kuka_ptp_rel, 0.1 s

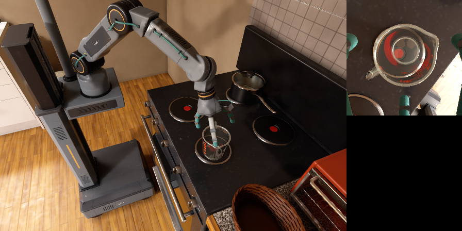R joints 54 44 73 -13 50 110, 462 -549 1054, 20 -28 -94, -98 -7 -19, 141, tips 0 -78 146, 68 39 147, -67 39 146. Torso joints 577. Camera 113 -1005 1656, 26 67 -69, 93 -36 0

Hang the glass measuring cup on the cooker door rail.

PTP_REL {A1 0.03, A2 1.07, A3 0.29, A4 0.48, A5 -1.61, A6 0.40}
GRIP(140.8)
